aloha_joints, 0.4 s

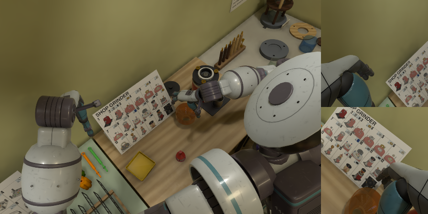R joints 83 37 -74 132 34 -85 61, 549 27 153, 0 0 -100, 90 43 0, 119, tips 22 -22 147, 30 137 149, 6 138 150. L joints 33 83 33 124 86 -95 30, 517 480 510, 0 0 -100, -100 0 0, 119, tips 21 14 152, 30 -130 154, 6 -130 154. Torso joints 449. Base. Camera -4 361 1208, 51 -18 -85, -45 -89 -9
[0.569, 1.443, 0.572, 2.161, 1.498, -1.659, 0.521, 1.00, 0.021, 0.014, 0.152, 0.030, -0.130, 0.154, 0.006, -0.130, 0.154, 1.450, 0.652, -1.292, 2.311, 0.599, -1.489, 1.058, 1.00, 0.022, -0.022, 0.147, 0.030, 0.137, 0.149, 0.006, 0.138, 0.150, 0.449, 0.000, 0.000, 0.000]

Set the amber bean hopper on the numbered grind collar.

[0.568, 1.441, 0.572, 2.162, 1.497, -1.659, 0.521, 1.00, 0.021, 0.014, 0.152, 0.030, -0.130, 0.154, 0.006, -0.130, 0.154, 1.440, 0.654, -1.297, 2.306, 0.590, -1.480, 1.055, 1.00, 0.021, -0.021, 0.148, 0.030, 0.137, 0.150, 0.005, 0.138, 0.150, 0.449, 0.000, 0.000, 0.000]
